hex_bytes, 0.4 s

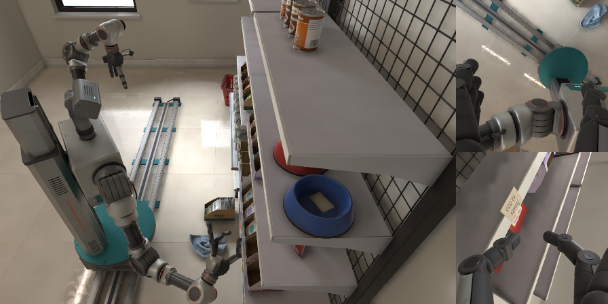R 26 959 577, 53 -51 67, -85 -33 41, 29, tips 0 -24 145, 23 103 129, 0 22 146, -23 103 129. L -537 683 1302, 0 100 0, 53 0 -85, 126, tips 0 76 145, 23 -74 147, 0 -74 147, -23 -74 147. Base. Camera 1633, 0 67 74, 100 -1 0

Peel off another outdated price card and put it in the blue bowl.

8C67D77B17A0787836C4E800800800800800800800800800800800800800800800800800800000800800800800800800800800800800800800800800800
